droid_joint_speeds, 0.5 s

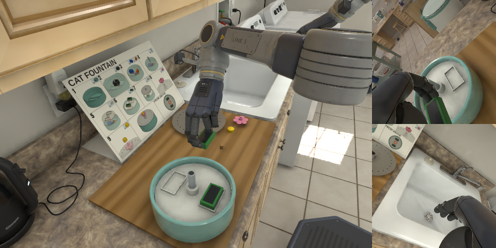R joints 28 108 -77 119 -105 94 -89, 404 -49 1145, 0 0 -100, 100 0 0, 96, tips 15 -12 123, 21 106 124, 4 106 125, -13 107 122, -28 104 102. L joints 54 100 -98 76 72 -109 116, 482 444 1075, -12 -3 -99, 19 -98 0, 55, tips 15 -12 125, 23 -82 125, 7 -82 125, -10 -43 56, -22 -42 51. Torso joints 639. Base. Camera 197 817 1441, 55 -60 -58, -76 -64 -6

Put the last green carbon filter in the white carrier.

[0.00, 0.00, 0.00, 0.00, 0.00, 0.00, 0.00, 0.00, 0.000, 0.000, 0.000, 0.000, 0.000, 0.000, 0.000, 0.000, 0.000, 0.000, 0.000, 0.000, 0.000, 0.000, 0.000, 0.07, -0.16, -0.10, -0.53, -0.23, 0.37, -0.48, 0.59, 0.002, -0.002, 0.000, 0.000, 0.000, 0.000, 0.000, 0.000, 0.000, 0.000, 0.000, 0.000, 0.000, 0.000, 0.000, -0.001, 0.000, 0.000, 0.000]
